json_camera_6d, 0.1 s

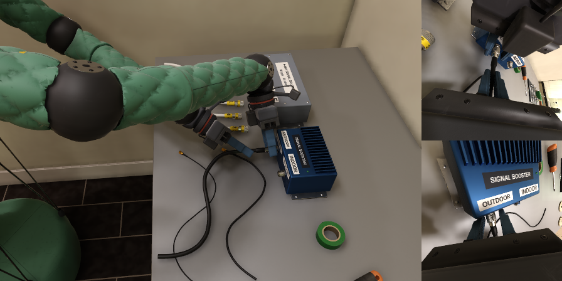R 159 24 976, 22 94 25, 8 24 -97, 31. L 97 30 975, 83 55 11, 6 10 -99, 9. Camera 1637, 0 -67 -75
{"right": {"position": [0.159, 0.024, 0.976], "rotation": [0.972, -0.233, 0.018, 0.076, 0.243, -0.967], "gripper": 0.031}, "left": {"position": [0.097, 0.030, 0.975], "rotation": [0.561, -0.826, -0.049, 0.065, 0.103, -0.993], "gripper": 0.009}}

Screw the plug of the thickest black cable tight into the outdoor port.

{"right": {"position": [0.157, 0.022, 0.978], "rotation": [0.970, -0.231, 0.075, 0.061, -0.067, -0.996], "gripper": 0.031}, "left": {"position": [0.098, 0.030, 0.975], "rotation": [0.557, -0.829, -0.050, 0.067, 0.105, -0.992], "gripper": 0.007}}
